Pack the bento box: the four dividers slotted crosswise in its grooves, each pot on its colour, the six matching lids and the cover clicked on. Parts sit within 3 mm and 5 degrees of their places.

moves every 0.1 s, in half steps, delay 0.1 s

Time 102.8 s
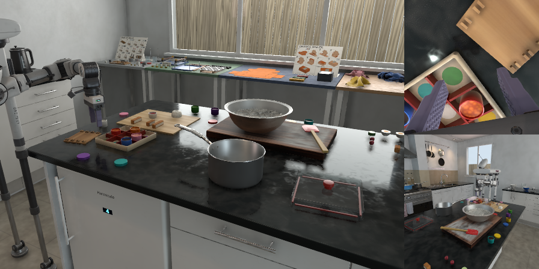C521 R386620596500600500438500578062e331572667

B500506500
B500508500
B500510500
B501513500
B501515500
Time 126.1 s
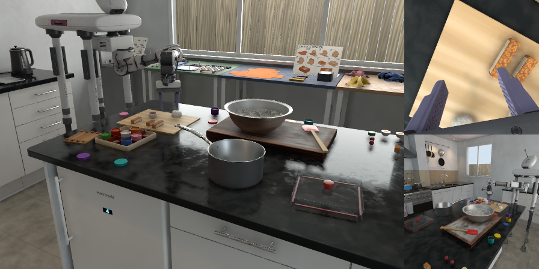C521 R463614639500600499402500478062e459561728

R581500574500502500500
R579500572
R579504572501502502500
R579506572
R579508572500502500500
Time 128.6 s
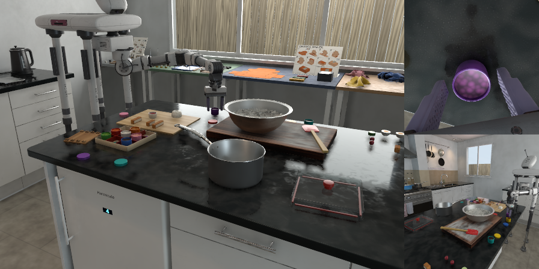C521 R517634693500600500401500483062e470572770

R500500500500500500476
hold
hold
hold
hold
hold
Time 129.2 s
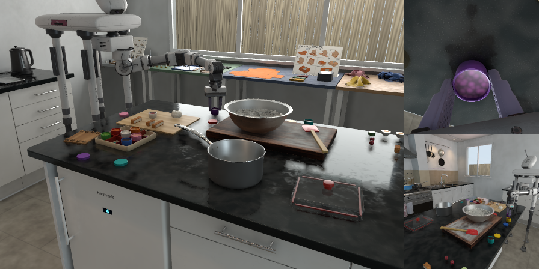C521 R517634693500600500401500483043e470572770

hold
R500498500500500500495
hold
hold
R500500500
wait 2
R500480500
R499458498
R494440494
R484434482
R464444459
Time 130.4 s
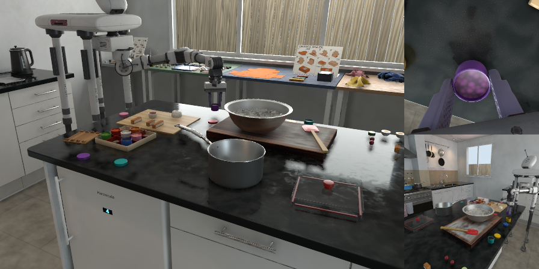C521 R517626692500600500401500483042e470569769

R445458435500498500500
R432472422
R429478417500498500500
R429482417
R426484416500498500500
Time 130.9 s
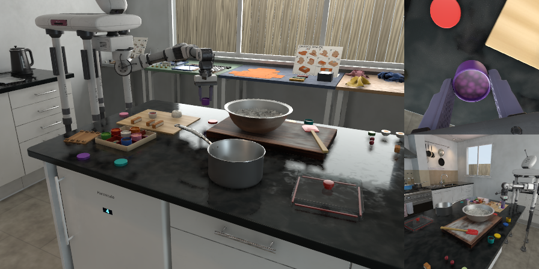C521 R502615675500600500402500481042e468562759

R426486416
R426490416498498501500
R428494415498498501500
R428496415500498500500
R426498416500498500500
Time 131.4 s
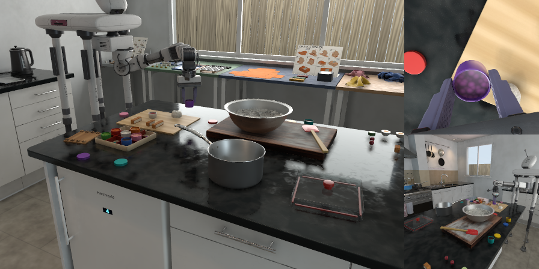C521 R483612653500600500402500480042e464560741

R426500416500498500500
R429504417500498500500
R429506417500498500500
R426508416500498500500
R426510416
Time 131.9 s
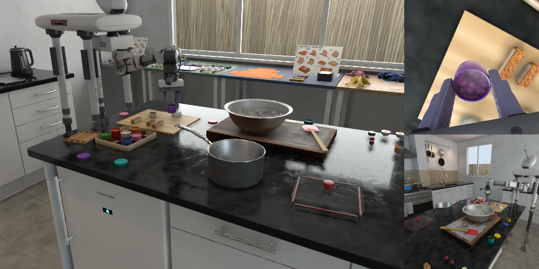C521 R463612630500600501402500478042e455561720

R426514416499498498500
R429516417
R432518422500498500500
R442520432
R461526455
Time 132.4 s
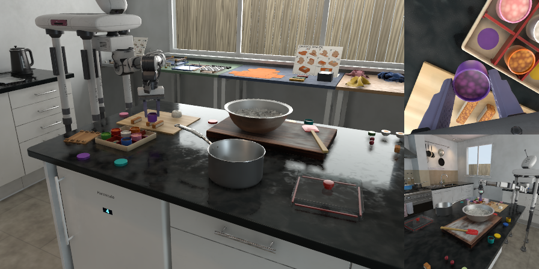C521 R443616608500600501403500476042e436566697

R480532477
R495520491498498501500
hold
R500500500
hold
